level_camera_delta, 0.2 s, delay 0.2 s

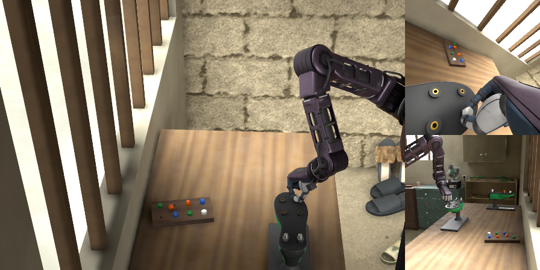R 237 1284 1453, -1 100 -1, -70 0 71, 4, tips 14 27 104, 14 50 105, 6 37 53, -9 36 47, -18 35 42. Base. Camera 1451, -1 59 81, 100 3 0

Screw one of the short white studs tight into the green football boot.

R501499500501448500507t500495500i500504500m500500501r500500500l500500500 B500500500
